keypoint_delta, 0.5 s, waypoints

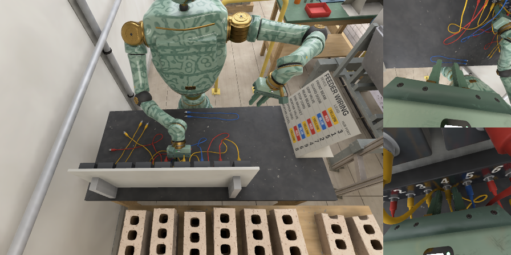R -120 887 285, -1 70 -71, -100 0 1, 26. L 229 656 499, -34 94 2, -94 -34 5, 26. Base. Camera 969, -6 86 51, 100 7 0

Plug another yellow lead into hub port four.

R500481525500499499500499499 L500500500
